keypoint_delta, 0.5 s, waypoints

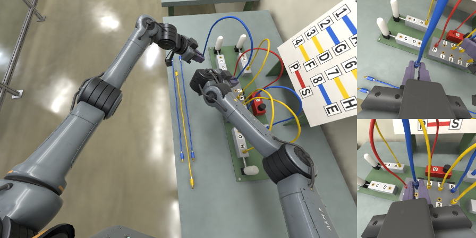R 242 584 404, 77 53 36, 43 -2 -90, 14. L 100 572 524, 68 71 19, 27 0 -96, 14. Base. Camera 754, 0 93 36, 100 0 0

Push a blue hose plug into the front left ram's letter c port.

R531546516507499488495499513 L506518500497499512504499486 B500500500
